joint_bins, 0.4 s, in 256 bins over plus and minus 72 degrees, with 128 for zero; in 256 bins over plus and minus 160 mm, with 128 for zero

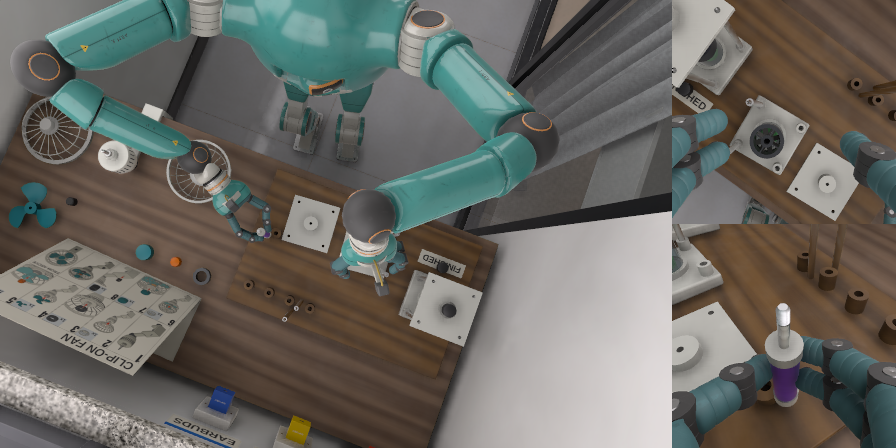R joints 136 71 -128 130 -16 -25 -151, 522 -49 80, 54 67 -50, 78 -62 1, 10, tips 0 -14 144, 12 12 146, -12 14 147. L joints 147 69 -85 92 -79 101 -13, 554 205 315, 31 14 -94, 40 -91 0, 71, tips 0 45 146, 12 -44 147, -12 -43 146. Torso joints 370. Base. Camera 542 138 1086, -7 -1 -100, -20 98 0

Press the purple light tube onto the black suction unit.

143 113 129 125 144 129 131 0 128 128 129 128 128 128 128 127 128 128 128 128 128 128 128 128 145 128 128 128 128 128 128 128 128 128 128 128 128 128
